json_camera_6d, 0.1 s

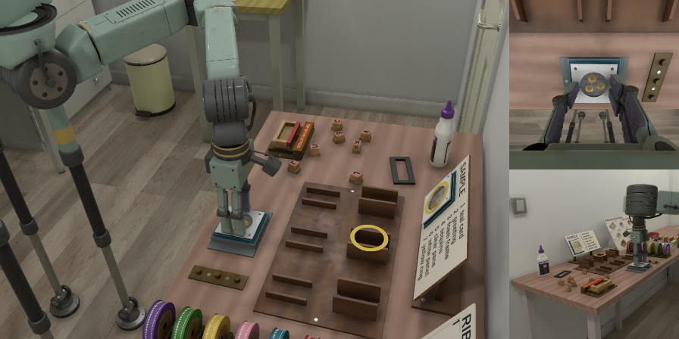R -29 84 977, 7 79 61, -32 59 -74, 52. Base. Camera 1391, -7 -79 -61
{"arm": {"position": [-0.029, 0.084, 0.977], "rotation": [0.944, 0.146, -0.294, -0.322, 0.592, -0.739], "gripper": 0.052}, "base": [0.000, 0.000, 0.000]}

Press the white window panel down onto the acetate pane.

{"arm": {"position": [-0.029, 0.085, 0.978], "rotation": [0.945, 0.146, -0.294, -0.322, 0.591, -0.739], "gripper": 0.052}, "base": [0.000, 0.000, 0.000]}
